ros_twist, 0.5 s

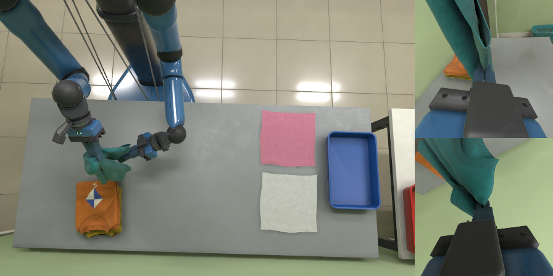R 502 26 456, 69 19 -70, 3 96 29, 4. L 469 54 208, 36 -89 -29, -90 -25 -36, 6. Base. Camera 603 370 1452, -17 0 -99, -4 100 1

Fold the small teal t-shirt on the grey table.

right_twist: {linear: {x: 0.000, y: 0.000, z: 0.000}, angular: {x: 0.00, y: 0.00, z: 0.00}}
right_gripper: {position: 0.000}
left_twist: {linear: {x: 0.000, y: 0.000, z: 0.000}, angular: {x: 0.00, y: 0.00, z: 0.00}}
left_gripper: {position: 0.004}
cmd_vel: {linear: {x: 0.003, y: 0.218}, angular: {z: 0.000}}
